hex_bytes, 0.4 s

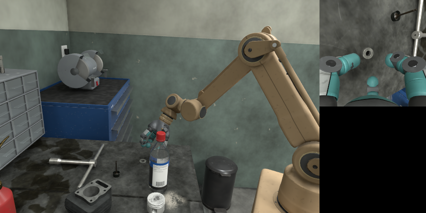R -20 469 857, -48 82 -31, -81 -29 50, 48, tips 0 -35 119, 30 17 119, -30 17 120. Camera 550, 2 32 95, 100 -5 0

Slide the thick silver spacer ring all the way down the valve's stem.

81281493D800800800A2B800800800800800800800800800
